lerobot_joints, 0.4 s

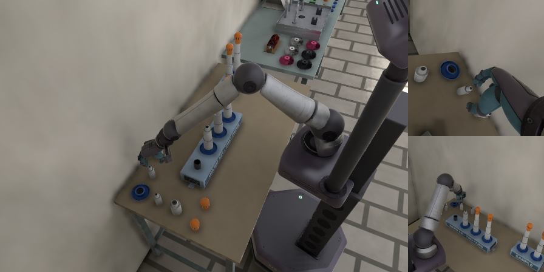R joints -34 55 7 74 -24 14 10, 593 414 872, 9 -9 -99, 71 70 0, 50, tips 15 14 124, 24 80 126, 7 79 125, -10 40 66, -22 39 60. Torso joints 687. Base. Camera -74 784 1884, 44 -47 -77, -77 -64 -6
{"j1.pos": -33.6, "j2.pos": 55.2, "j3.pos": 6.5, "j4.pos": 74.3, "j5.pos": -23.6, "j6.pos": 13.8, "j7.pos": 9.7, "grip.pos": 52, "thumb_x.pos": 14.8, "thumb_y.pos": 14.5, "thumb_z.pos": 124.1, "index_x.pos": 23.9, "index_y.pos": 79.5, "index_z.pos": 125.5, "middle_x.pos": 6.7, "middle_y.pos": 79.4, "middle_z.pos": 125.3, "ring_x.pos": -9.8, "ring_y.pos": 40.3, "ring_z.pos": 65.9, "little_x.pos": -21.7, "little_y.pos": 38.9, "little_z.pos": 59.7, "t1.pos": 686.6, "forward.pos": 0.0, "left.pos": 0.0, "turn_left.pos": 0.0}

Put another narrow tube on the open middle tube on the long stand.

{"j1.pos": -32.5, "j2.pos": 61.3, "j3.pos": 7.1, "j4.pos": 65.7, "j5.pos": -18.8, "j6.pos": 17.0, "j7.pos": 14.8, "grip.pos": 52, "thumb_x.pos": 14.9, "thumb_y.pos": 13.7, "thumb_z.pos": 124.3, "index_x.pos": 23.8, "index_y.pos": 79.4, "index_z.pos": 125.6, "middle_x.pos": 6.7, "middle_y.pos": 79.3, "middle_z.pos": 125.3, "ring_x.pos": -9.9, "ring_y.pos": 40.6, "ring_z.pos": 65.2, "little_x.pos": -21.5, "little_y.pos": 38.9, "little_z.pos": 59.7, "t1.pos": 686.6, "forward.pos": -0.1, "left.pos": -0.1, "turn_left.pos": 0.0}
